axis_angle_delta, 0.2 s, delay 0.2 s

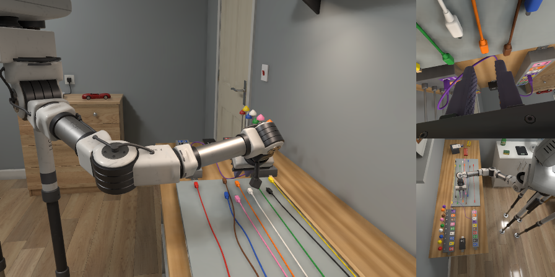R 778 174 75, -30 65 -70, -91 -42 0, 24. Base. Camera 837 -734 442, -18 95 -28, 98 19 3

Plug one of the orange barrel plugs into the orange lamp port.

position: -0.1 0.3 -0.8; rotation: -0.34 -0.32 -0.88 0.5
base: 0.0 0.0 0.0
